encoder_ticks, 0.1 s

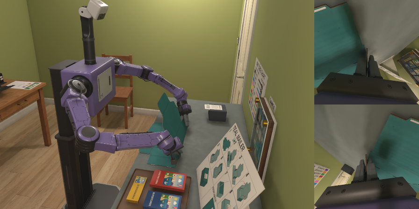R joints 53 53 113 90 -65 -53 -84, 582 -160 28, 29 67 -69, -80 -22 -55, 10. L joints 62 52 100 89 -60 -47 -86, 585 143 27, 28 -67 -69, 80 -23 55, 12. Torso joints 773. Base. Camera 694 -1317 795, -18 90 -40, 98 21 2
2647,2649,3332,3070,1314,1446,1094,10,2757,2639,3186,3058,1366,1510,1064,12,773,0,0,2048

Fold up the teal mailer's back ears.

2606,2688,3339,3165,1126,1578,958,9,2727,2679,3189,3151,1162,1640,948,10,773,0,0,2048
